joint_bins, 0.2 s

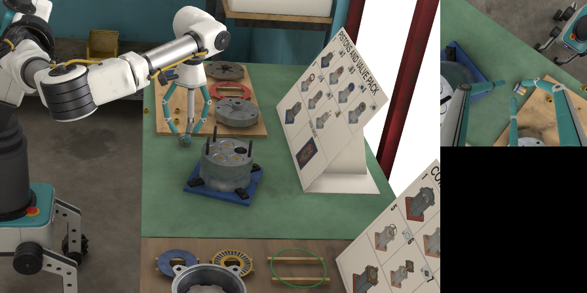R joints 148 69 -114 105 -74 99 123, 529 -329 48, 0 0 -100, -2 100 0, 44, tips 0 -29 199, 25 14 199, -24 14 200. Torso joints 123. Base. Camera 353 -1747 908, 16 83 -53, 99 -13 9

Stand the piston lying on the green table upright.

125 130 127 130 125 124 128 64 128 128 128 128 128 128 128 128 128 128 128 128 128
